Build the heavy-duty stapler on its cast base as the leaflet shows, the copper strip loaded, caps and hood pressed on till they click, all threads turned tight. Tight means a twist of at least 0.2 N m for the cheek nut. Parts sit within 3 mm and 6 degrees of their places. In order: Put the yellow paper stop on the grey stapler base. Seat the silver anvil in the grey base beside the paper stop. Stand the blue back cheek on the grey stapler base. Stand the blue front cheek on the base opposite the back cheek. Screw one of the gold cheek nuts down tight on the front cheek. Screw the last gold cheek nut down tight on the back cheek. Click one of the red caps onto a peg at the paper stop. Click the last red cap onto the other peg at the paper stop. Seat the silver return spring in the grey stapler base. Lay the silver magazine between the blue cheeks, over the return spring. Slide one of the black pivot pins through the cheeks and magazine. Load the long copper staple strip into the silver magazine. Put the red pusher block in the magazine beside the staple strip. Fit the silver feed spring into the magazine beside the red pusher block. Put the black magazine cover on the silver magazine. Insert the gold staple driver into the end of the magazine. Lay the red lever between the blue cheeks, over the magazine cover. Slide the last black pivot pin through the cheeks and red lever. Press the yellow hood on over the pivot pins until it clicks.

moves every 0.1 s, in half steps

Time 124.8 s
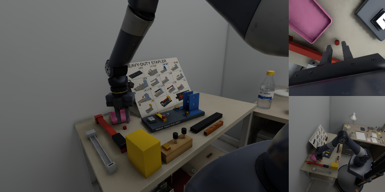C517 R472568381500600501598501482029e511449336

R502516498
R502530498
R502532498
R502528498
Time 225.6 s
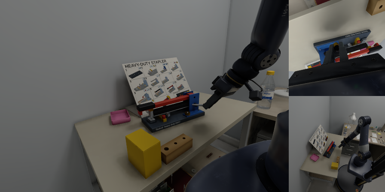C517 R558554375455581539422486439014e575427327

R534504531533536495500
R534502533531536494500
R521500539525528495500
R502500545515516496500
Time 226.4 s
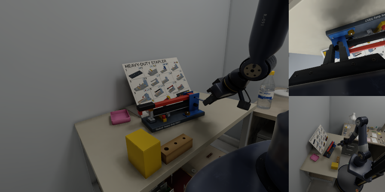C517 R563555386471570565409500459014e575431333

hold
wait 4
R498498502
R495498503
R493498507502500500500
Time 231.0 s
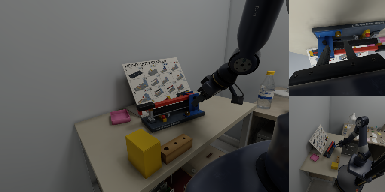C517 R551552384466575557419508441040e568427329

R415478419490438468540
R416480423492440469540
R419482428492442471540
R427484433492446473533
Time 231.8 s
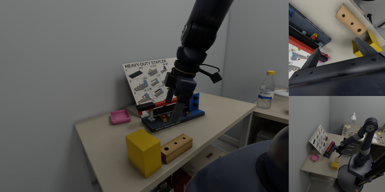C517 R515545351473595517503518402100e550417305

R424492427492440471500
R418494424492438469500
R416496423492438469500
R425502431492444473500
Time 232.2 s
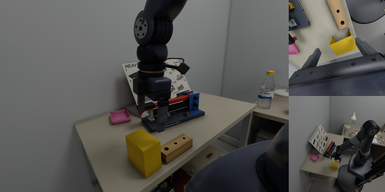C517 R498544334493600504549507413100e541417300

R448520452493462481500
R473534474495480489500
R492526489496492497500
hold
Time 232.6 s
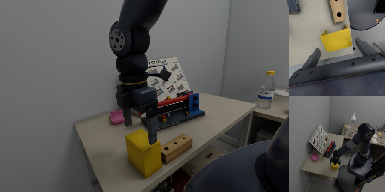C517 R492550329500600501561501421100e530420302

hold
hold
R500514500
R500530500
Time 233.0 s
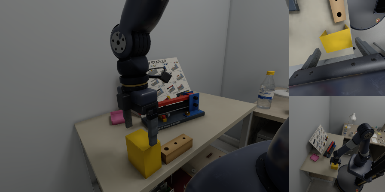C517 R492552329500600501561501421100e530421303

R502536498
R502534498
R502530500
R502524500
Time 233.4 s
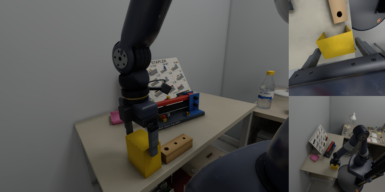C517 R492559329500600500561500421100e524425307

R502514500
R502504498500500500460
R502500498500500500460
R502498500500500500460
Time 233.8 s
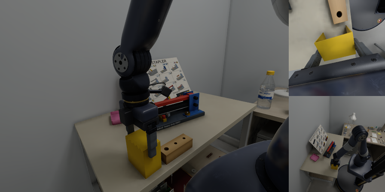C517 R492560329500600500561500421087e522426308

R502498500500500500460
R502494500500500500490
R502470500500498500490
R505444505500494500490
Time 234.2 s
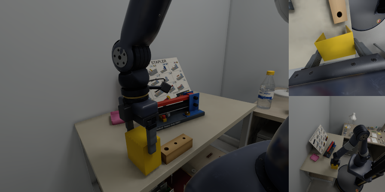C517 R492558329500600500561500421086e524424307

R519424521500476500500
R533418539500456500500
R543434553500444500500
R548456559500436500500
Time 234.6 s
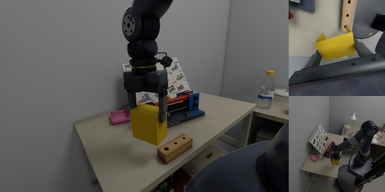C517 R500541338500600500585501447086e538418301

R552468564500430500500
R552470564500430498500
R552470562502430498500
R552472564502430500500
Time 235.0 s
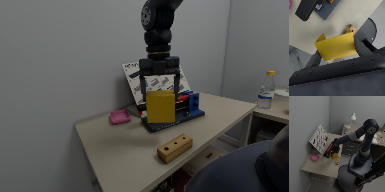C517 R511534352499600501600501498086e545417302

R552474564500430500500
R554476564500430498500
R554478564502430498500
R553480566502430498500
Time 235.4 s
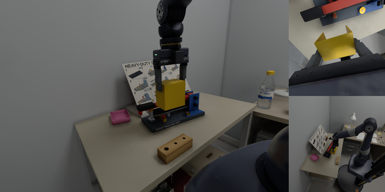C517 R522529366499600501587500549086e549417306

R553482566500430498500
R554486564500428498500
R554488564500430500500
R553488566500430500500
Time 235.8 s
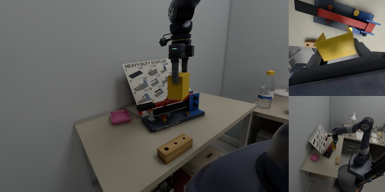C517 R534526381500600500550500587086e551419313

R553492566502430498500
R555494566502430498500
R555494566500430500500
R555494566500430500500
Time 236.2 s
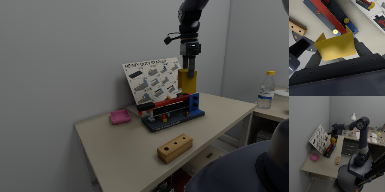C517 R546525396500600500499500600086e554423322

R553496566502432500500
R550502562502436500500
R535520541502456498500
R518536519502478498500
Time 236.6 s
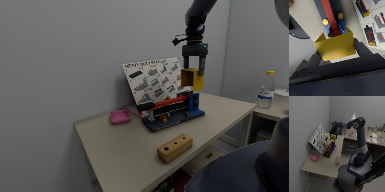C517 R555527407500600501460499592086e558428332

R505526505
R502508500500498500500
hold
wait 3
R501500496
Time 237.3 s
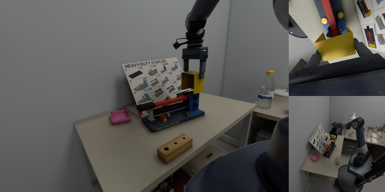C517 R555530407500600501459500591086e558430334

R503504496
R504508499
R504510499
R502510498
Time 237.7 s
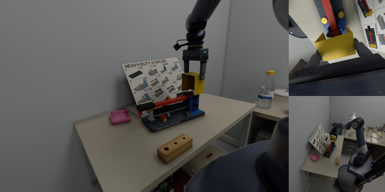C517 R556532407500600501459500591086e558430335

R500510498
R500510498
R500510498
R500510498
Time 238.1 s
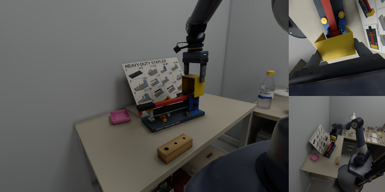C517 R556534407500600501459500591086e558431336

R500508500
R500508500
R500510498
hold
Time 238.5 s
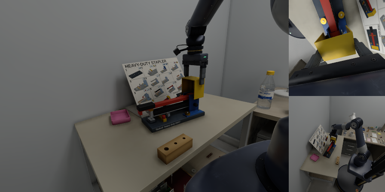C517 R556537407500600501459500591086e558432337

R500502498
hold
hold
hold
R500518498
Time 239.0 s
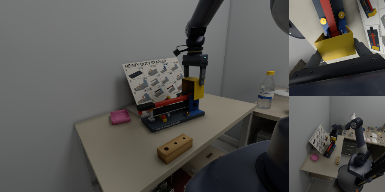C517 R556537407500600501459500591086e558432337

R500538498
R500548498
R500544498
R500540498
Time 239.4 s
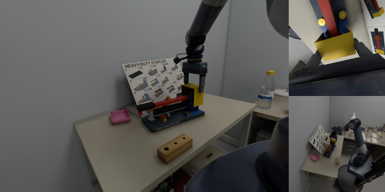C517 R556547407500600500459500591086e558435341

R500536500
R500526498
R500514498
R500510498
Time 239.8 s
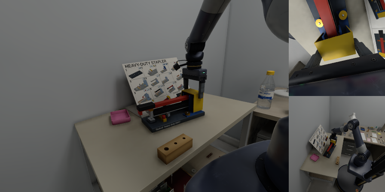C517 R555553407500600501459500591086e558438344

R500512498
R500516498
R500520498
R500522498
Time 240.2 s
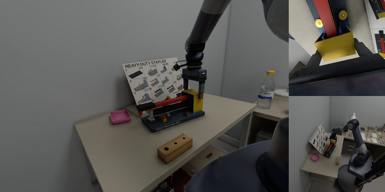C517 R555553407500600500459500591086e558438345

R500518498
R500508498
R500500498
R500498498
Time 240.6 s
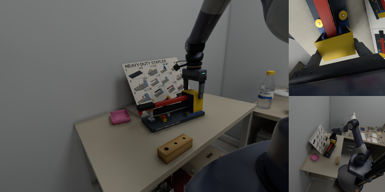C517 R555553407500600500459500591086e558438345

hold
hold
R500498498500500500510
R500498498500500500508
hold
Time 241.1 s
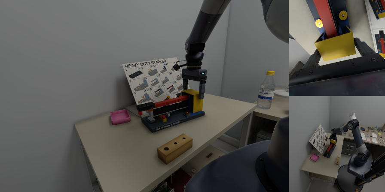C517 R555553407500600500459500591094e558438345

hold
R500486498
R500464498
R501440492
R503422480
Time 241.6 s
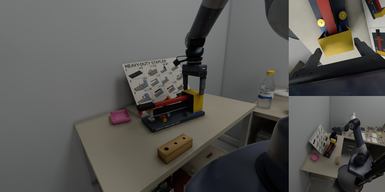C517 R555546407500600501459500591094e558435341

R504418460
R504424440
R505438436
R505454450
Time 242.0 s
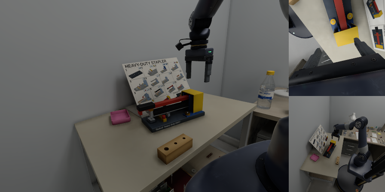C517 R556530396500600501459499591094e558424326

R502474470
R502490488
R501498496
hold
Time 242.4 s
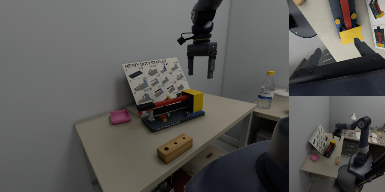C517 R556527392500600501459500591094e559422321

hold
hold
hold
hold
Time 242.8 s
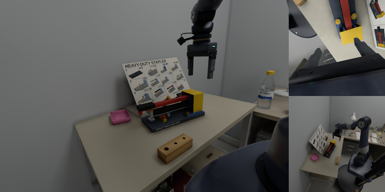C517 R556527392500600500459500591094e559422321

hold
hold
hold
hold
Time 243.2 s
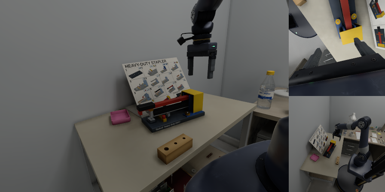C517 R556527392500600500459500591094e559422321

done
